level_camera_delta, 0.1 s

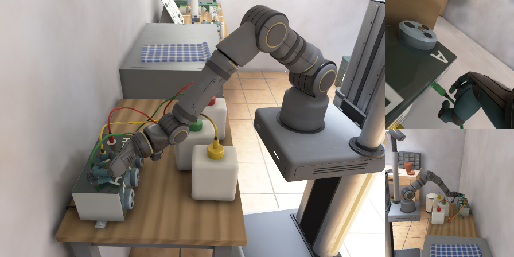R -234 454 495, -97 20 10, -10 5 -99, 11, tips 14 23 90, 15 56 91, 6 36 62. Base. Camera 591, 0 57 82, 100 -1 0

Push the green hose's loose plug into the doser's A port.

R509495493502499498504t500497500i500503500m500500500
